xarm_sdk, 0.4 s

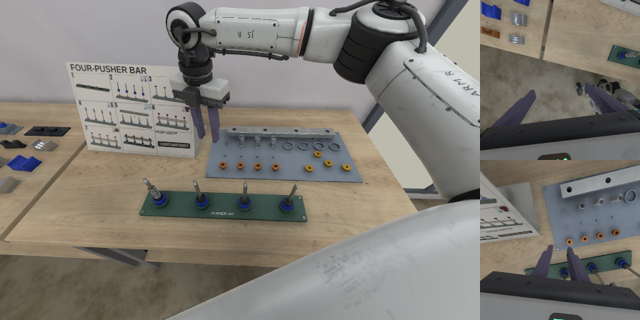R 531 -70 139, 0 0 -100, -67 -74 0, 36. L 392 443 257, 0 0 -100, 0 -100 0, 128. Base. Head -20 50. Camera 142 -26 478, 60 -22 -77, -34 -94 0
right.set_servo_cartesian([531.0, -69.7, 139.0, -180.0, 0.3, -42.3])
right.set_gripper_position(239)
left.set_servo_cartesian([391.7, 442.5, 256.7, 179.9, 0.0, 0.0])
left.set_gripper_position(850)
base.move(0.0, 0.0, 0.0)
head.move(-20.0, 49.9)

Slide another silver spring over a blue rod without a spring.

right.set_servo_cartesian([572.6, -157.0, 93.9, -180.0, 0.0, -42.4])
left.set_servo_cartesian([391.4, 442.5, 256.7, 180.0, 0.0, 0.0])
head.move(-19.9, 49.9)
